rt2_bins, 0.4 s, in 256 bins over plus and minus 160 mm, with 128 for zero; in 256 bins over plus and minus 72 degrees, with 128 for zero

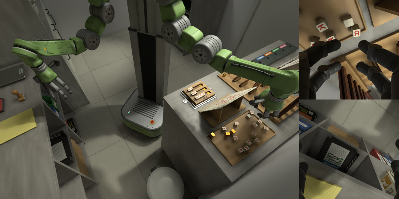R 503 -250 120, 0 0 -100, 0 100 0, 126, tips 18 -74 147, 18 74 147, -18 74 147, -18 -74 147. L 167 733 106, -27 13 -95, -84 -51 17, 24, tips 18 20 146, 18 -20 147, -18 -20 146, -18 19 146. Base. Camera 750 458 736, -52 -30 -80, -45 89 -4

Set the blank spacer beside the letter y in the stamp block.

0 128 128 128 128 128 128 0 128 128 128 128 128 128 128 128 128 128 128 128 120 122 98 144 121 152 206 128 128 128 128 128 128 128 128 128 128 128 128 128 128 128
